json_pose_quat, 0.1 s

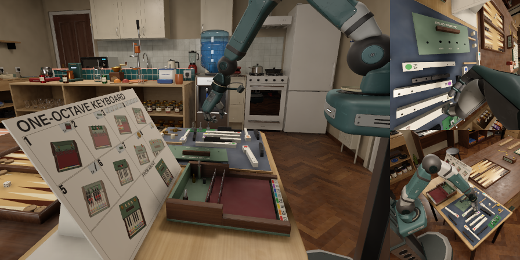R 550 -110 101, -4 -55 -84, 66 62 -43, 15, tips 15 14 124, 20 45 120, 5 41 112. Base. Camera 254 828 341, 37 -89 -28, -92 -38 -1
{"arm": {"position": [0.550, -0.110, 0.101], "rotation": [0.085, 0.343, 0.895, -0.272], "gripper": 0.015, "thumb": [0.015, 0.014, 0.124], "index": [0.020, 0.045, 0.120], "middle": [0.005, 0.041, 0.112]}, "base": [0.000, 0.000, 0.000]}

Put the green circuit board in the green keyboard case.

{"arm": {"position": [0.583, -0.151, 0.096], "rotation": [0.079, 0.179, 0.927, -0.321], "gripper": 0.013, "index": [0.020, 0.041, 0.116], "middle": [0.005, 0.042, 0.112]}}
